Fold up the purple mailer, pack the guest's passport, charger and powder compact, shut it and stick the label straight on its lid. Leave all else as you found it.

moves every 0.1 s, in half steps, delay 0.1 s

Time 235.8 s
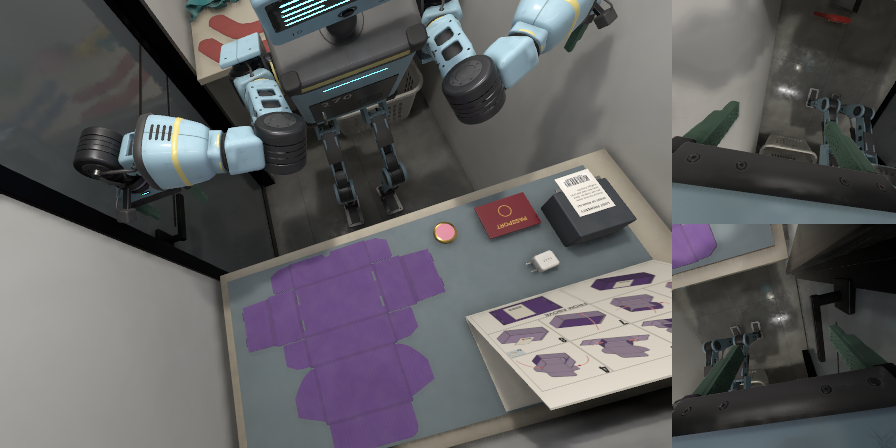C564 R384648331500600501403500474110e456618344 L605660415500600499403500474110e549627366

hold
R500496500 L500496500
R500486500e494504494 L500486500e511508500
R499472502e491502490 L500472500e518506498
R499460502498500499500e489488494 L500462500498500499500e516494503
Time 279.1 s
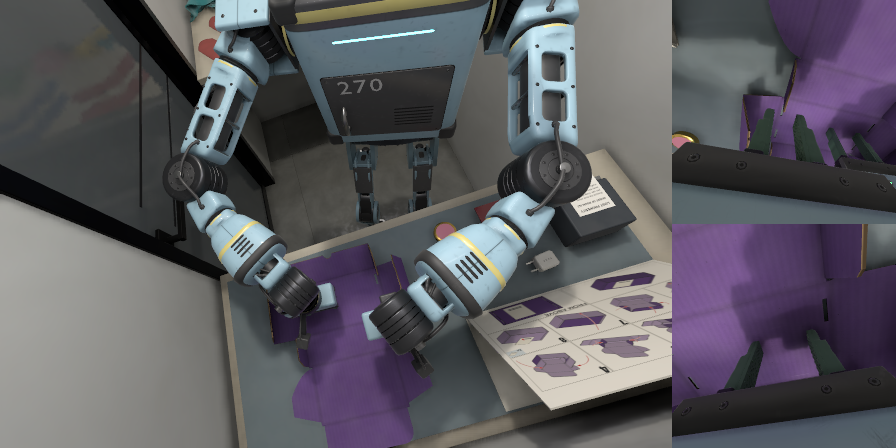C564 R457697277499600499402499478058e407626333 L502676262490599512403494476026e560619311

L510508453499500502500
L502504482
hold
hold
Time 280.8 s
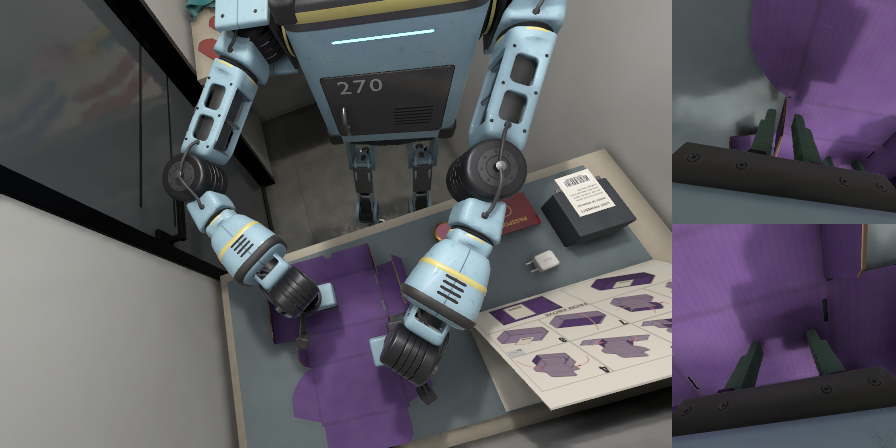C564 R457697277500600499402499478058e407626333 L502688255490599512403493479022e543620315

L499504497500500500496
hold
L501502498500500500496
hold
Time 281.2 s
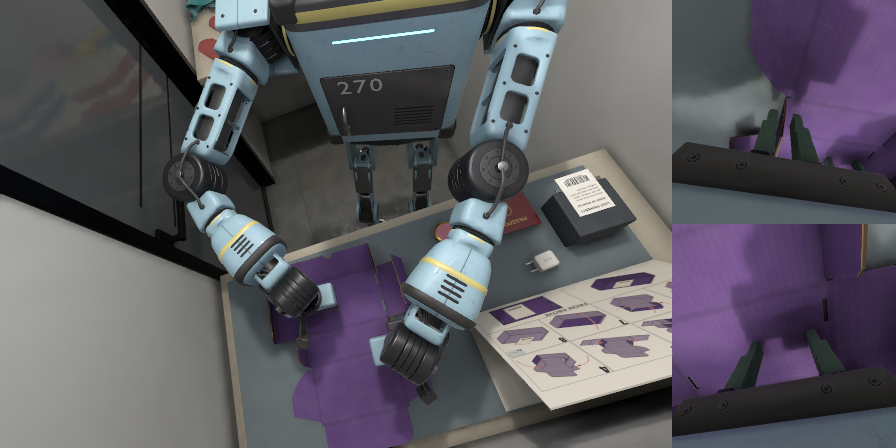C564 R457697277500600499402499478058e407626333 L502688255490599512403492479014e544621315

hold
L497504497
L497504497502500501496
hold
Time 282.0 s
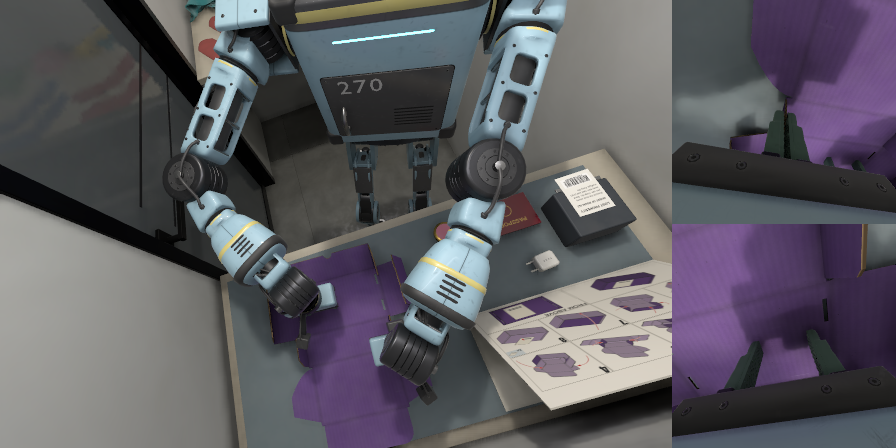C564 R457697277500600499402499478058e407626333 L502688255490599512403493479003e542620316

L497498497498500499500
L496492501494500498506
L495486509491500497500
L493478519487500495500e572498483
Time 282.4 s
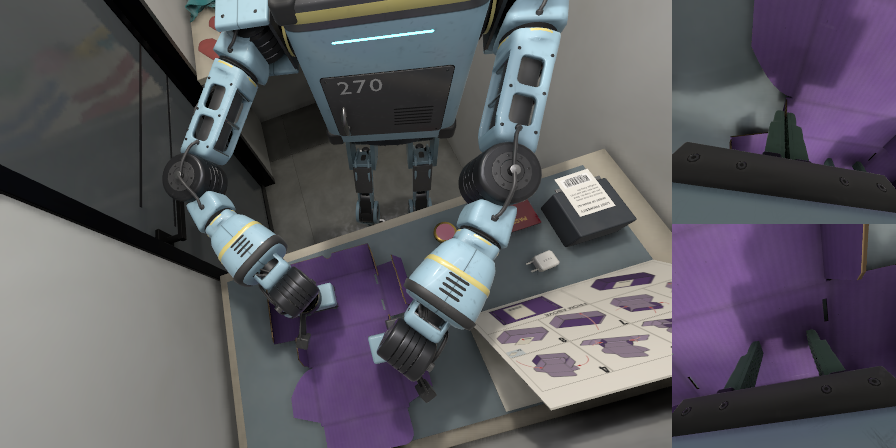C564 R457697277500600499402500478058e407626333 L502687256493600507402494479002e552623313

L492474529483500494500
L489474536481500493506
R495532502 L486480544481500493500
L483486547480500491500
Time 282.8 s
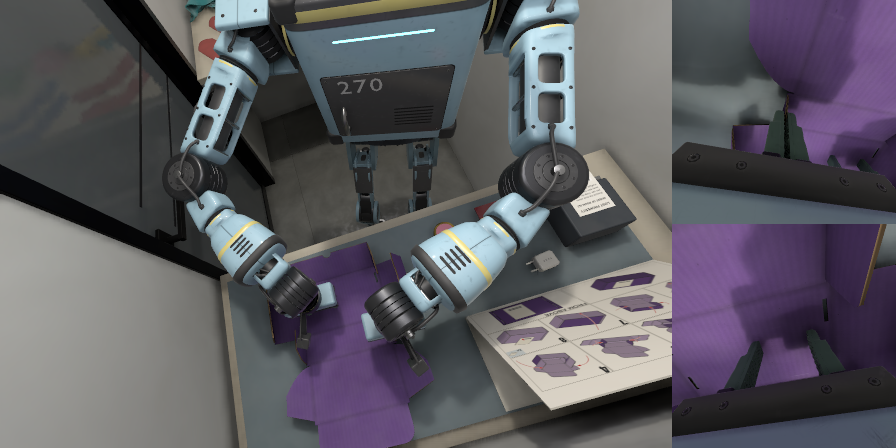C564 R458697277500600500403500476058e407626333 L501683262498600492402496478003e563621311

L482496551480502491500
L482504551479502493500
L483516549481504493500
L484524545483504494500
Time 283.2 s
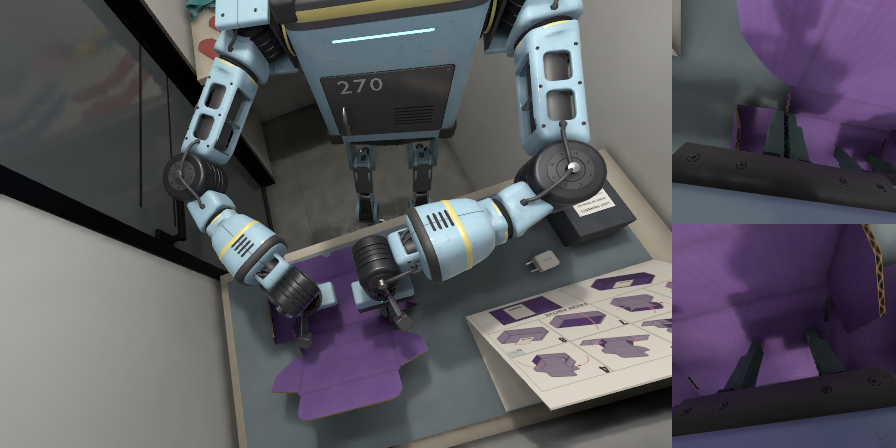C564 R458697277499600500403499476058e407626333 L499681271505596472402499478003e568621310

L487530538487502495500e495510502
L490534528489502496500
L491530518492502497500
L495524509
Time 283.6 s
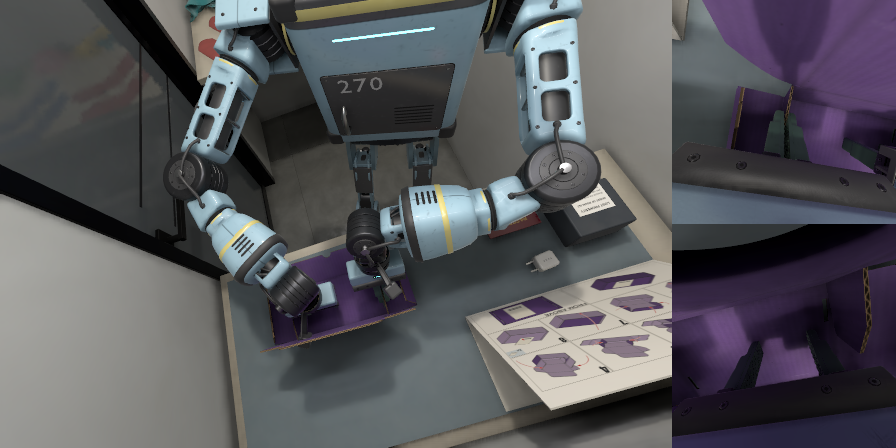C564 R458697277500600499403499476058e407626333 L497684278509591459402500478003e567621311

hold
hold
R497488503501504498500e489488502 L497526497504502499490
R497448508499510497503e475470504 L496534499
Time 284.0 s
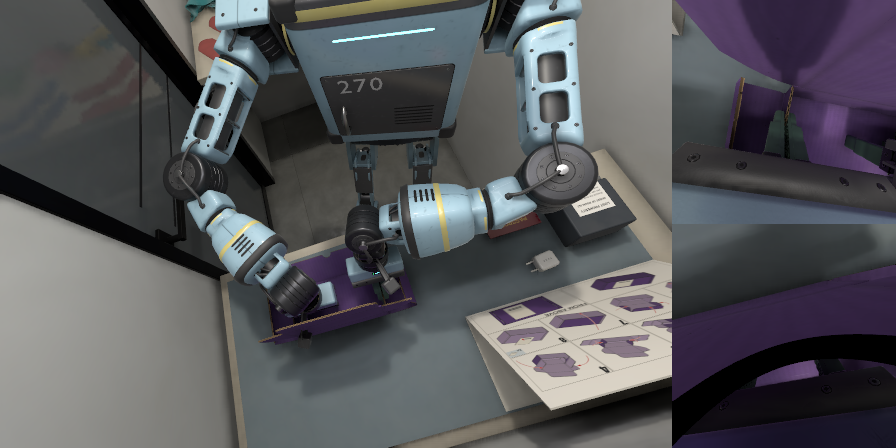C564 R457696278499600500403499477058e406625333 L497685279509590458402499478002e567622311

R497422508493526495500 L499534497
R494430511489540494508 L499534496
R489446513488550492500
R485454514487556489508
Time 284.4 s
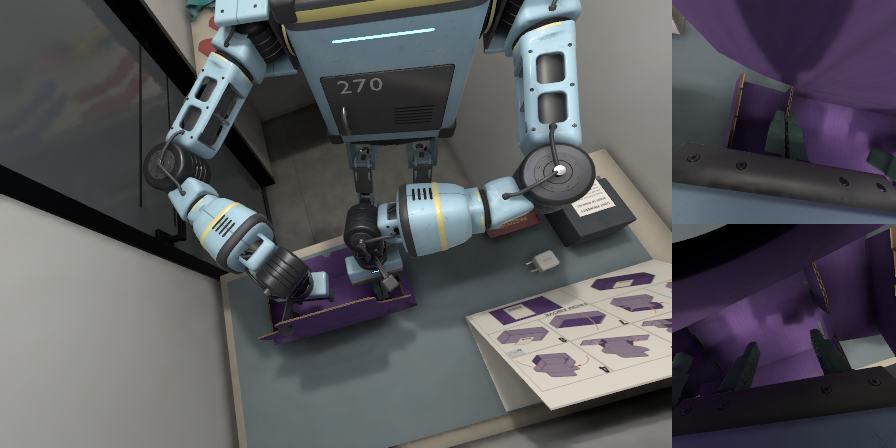C564 R457682280502600493400502498066e400620335 L497686279509590457402500478002e566623311

R482466515486560486500
R480476514486560485509
R478482513487560483500e459498538
R476486513489560483508e461498539
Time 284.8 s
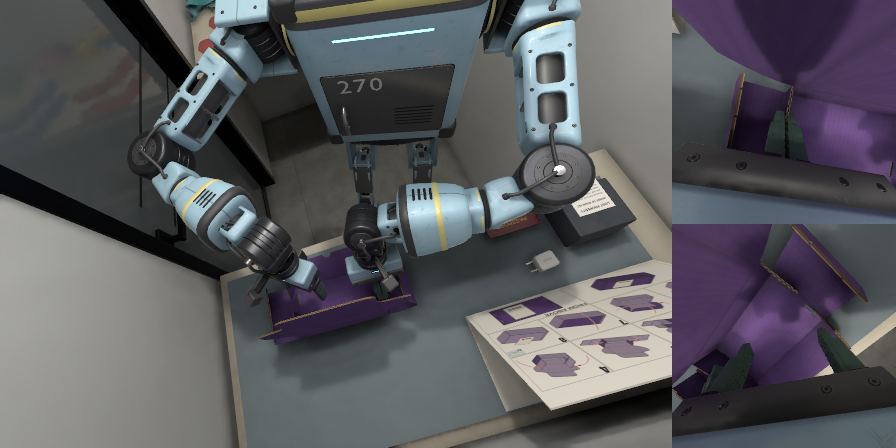C564 R453674285507598480410514540083e390619342 L497686279509590457402500478002e566623311

R474488512488558481500e462502542
R472494513488558479510
R468504518489558477500
R463512521490558475509
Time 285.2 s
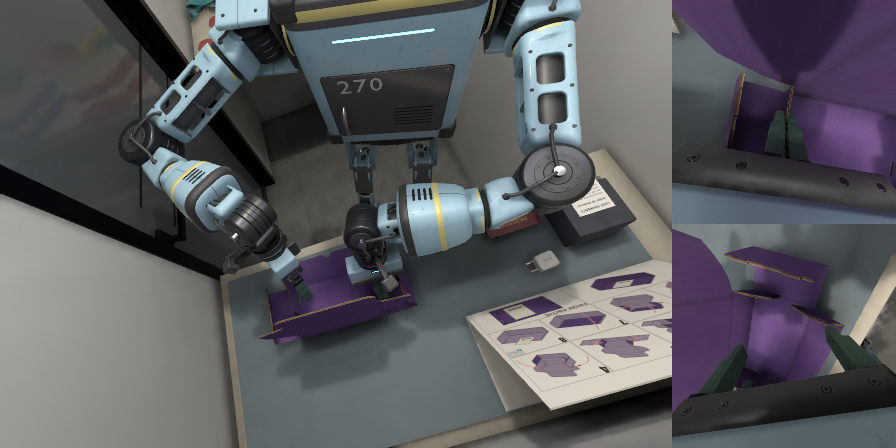C564 R447672289509593465443534575101e380620354 L497686279509590457402500478002e566623311

R460520522490556473500
R461524520492552476500
R475518510495532485500
hold
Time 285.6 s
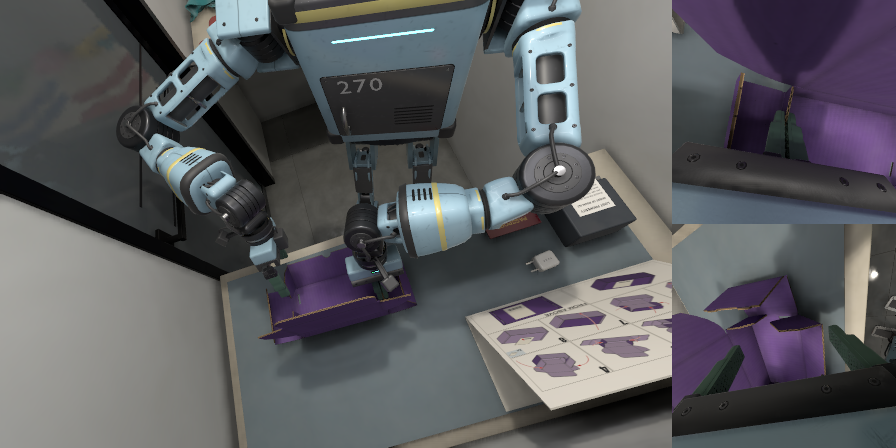C564 R440675294511589456478545586110e374622365 L497686279509590457402500478002e566623311

R498504495501502498500
hold
hold
hold
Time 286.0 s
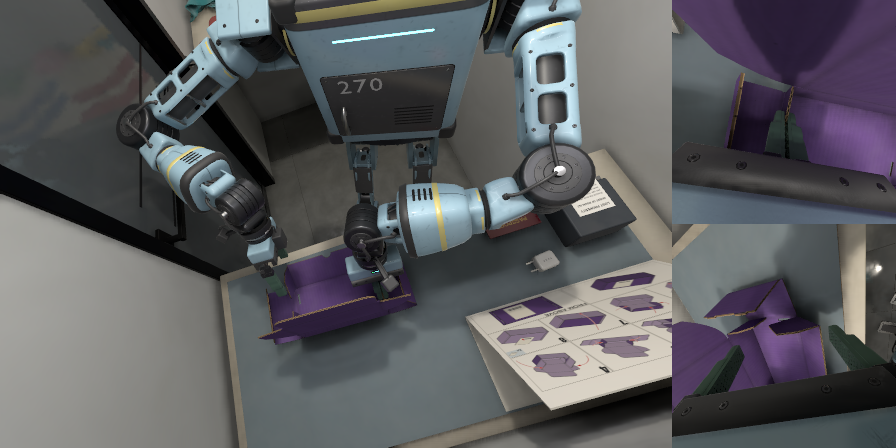C564 R439675294511589455480546587110e373622366 L497686279509590457402500478002e566623311

hold
R500504494
R499506491
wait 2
R499504496
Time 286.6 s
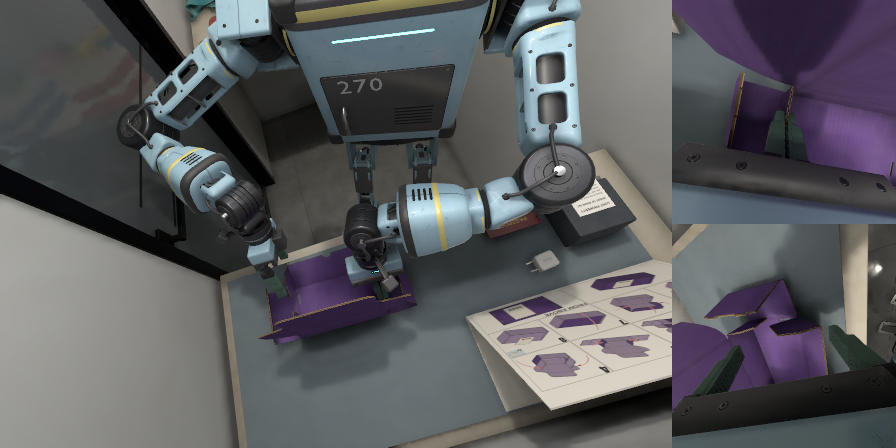C564 R440675293511589455480546587110e374622366 L497686279509590457402500478002e566623311

hold
R498508493
R498534480
R501560468e515520482
R503562467
R504548470
